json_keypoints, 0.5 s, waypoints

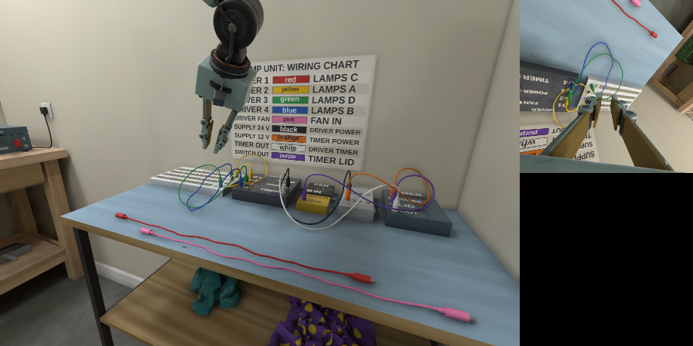R 786 -248 1037, 36 47 -80, -30 88 38, 23. Camera 185 -648 1155, 89 36 -29, 38 -92 0
{"arm": {"points": [742.0, -304.5, 1132.9, 792.3, -266.7, 1028.4, 779.3, -228.8, 1044.8]}}

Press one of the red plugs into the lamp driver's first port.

{"arm": {"points": [690.3, -284.7, 1129.9, 708.4, -226.5, 1024.2, 725.1, -197.7, 1051.9]}}
